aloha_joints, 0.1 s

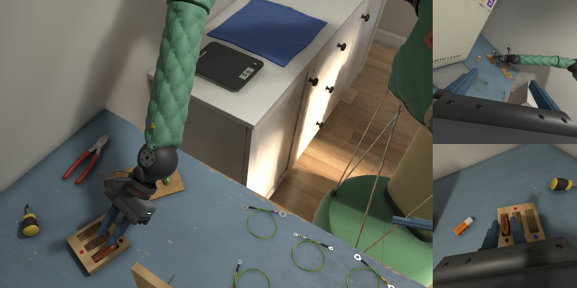R joints 106 14 -134 83 41 -26 -86, 1011 36 65, 72 29 -64, 38 -93 0, 25. L joints -10 53 28 138 -91 48 13, 587 380 295, 73 -66 -19, -53 -72 44, 110. Torso joints 619. Camera 950 541 910, -24 -60 -76, -93 37 0
[-0.167, 0.933, 0.482, 2.402, -1.589, 0.834, 0.231, 1.00, 1.843, 0.240, -2.345, 1.446, 0.714, -0.452, -1.501, 0.23, 0.619]

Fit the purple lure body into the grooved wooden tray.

[-0.167, 0.933, 0.483, 2.402, -1.589, 0.835, 0.232, 1.00, 1.841, 0.321, -2.322, 1.485, 0.697, -0.332, -1.638, 0.32, 0.619]
